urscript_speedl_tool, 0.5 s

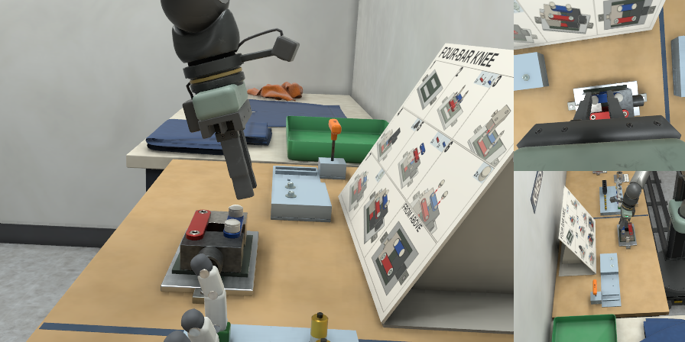R -8 186 655, 28 96 -2, -8 0 -100, 28. Camera 282, 1 25 97, 100 -4 0

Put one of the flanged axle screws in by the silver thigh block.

speedl(in_tool([0.057, -0.219, 0.037, 0.00, -0.33, -0.04]), a=5)
rq_move(207)
